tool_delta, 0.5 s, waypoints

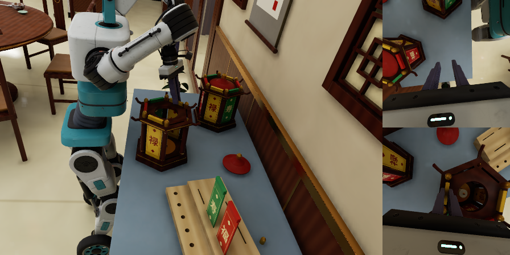R 23 593 1037, 26 96 -10, -43 2 -90, 11. L -29 507 1275, 0 100 0, -100 0 -9, 35. Base. Camera 834, 8 57 82, 99 -15 0

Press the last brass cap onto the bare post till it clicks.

R502500494500500500525 B500500500
